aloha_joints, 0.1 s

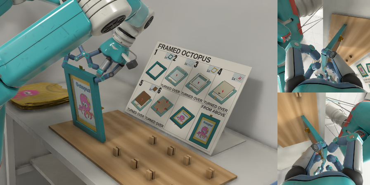R joints 133 53 -114 90 -20 82 82, 408 -118 986, -41 27 -87, -67 57 48, 6, tips 0 0 123, 20 0 91, 0 20 91, -19 0 91. L joints 123 57 -92 104 -33 70 120, 373 61 984, -29 -39 -87, 45 75 -48, 7, tips 0 1 124, 19 0 91, 0 -20 91, -19 0 91. Torso joints 284. Base. Camera -22 -1038 1300, 50 80 -33, 86 -51 7
[2.145, 0.992, -1.605, 1.807, -0.584, 1.221, 2.096, 0.06, 0.000, 0.001, 0.124, 0.019, 0.000, 0.091, 0.000, -0.020, 0.091, -0.019, 0.000, 0.091, 2.327, 0.921, -1.995, 1.573, -0.354, 1.433, 1.439, 0.05, 0.000, 0.000, 0.123, 0.020, 0.000, 0.091, 0.000, 0.020, 0.091, -0.019, 0.000, 0.091, 0.284, 0.000, 0.000, 0.000]

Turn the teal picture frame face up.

[2.126, 0.976, -1.604, 1.766, -0.588, 1.224, 2.070, 0.00, 0.000, -0.011, 0.116, 0.019, 0.000, 0.091, 0.000, -0.020, 0.091, -0.019, 0.000, 0.092, 2.307, 0.894, -1.985, 1.530, -0.346, 1.438, 1.426, 0.00, 0.000, 0.012, 0.115, 0.019, 0.000, 0.091, 0.000, 0.020, 0.092, -0.019, 0.000, 0.091, 0.284, 0.000, 0.000, 0.000]
